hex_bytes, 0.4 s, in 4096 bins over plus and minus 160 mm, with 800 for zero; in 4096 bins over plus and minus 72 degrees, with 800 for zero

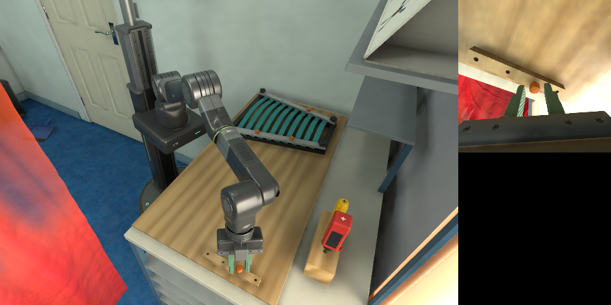R 33 694 315, 2 97 -24, 100 0 7, 31. Base. Camera 745, 1 67 74, 100 -1 0

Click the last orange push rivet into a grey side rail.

800800800800800800FF9800800800
